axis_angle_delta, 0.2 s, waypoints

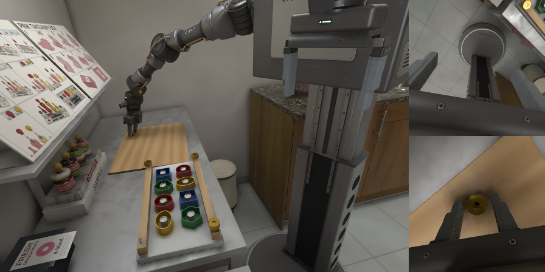R 359 -829 29, 17 -24 -96, -81 -58 0, 41. L 321 137 396, 0 0 -100, 0 -100 0, 110. Base. Camera 681 302 506, -52 -73 -44, -79 61 -8

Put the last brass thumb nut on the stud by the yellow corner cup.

right position: 0.0 0.0 -0.3; rotation: -0.63 -0.78 0.03 0.1
left position: 0.0 0.0 0.0
base: 0.0 0.0 0.0
